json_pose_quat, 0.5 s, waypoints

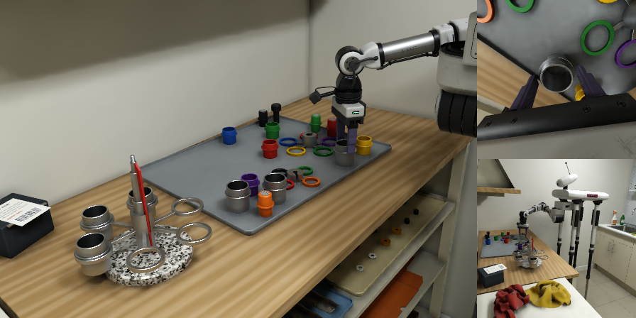R 578 -152 61, 0 0 -100, 78 -62 0, 67. Base. Camera 9 853 541, 63 -65 -41, -73 -68 -5
{"arm": {"position": [0.578, -0.152, 0.061], "rotation": [0.000, 0.901, 0.433, 0.000], "gripper": 0.067}, "base": [0.000, 0.000, 0.000]}

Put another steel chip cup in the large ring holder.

{"arm": {"position": [0.579, -0.151, 0.066], "gripper": 0.039}}
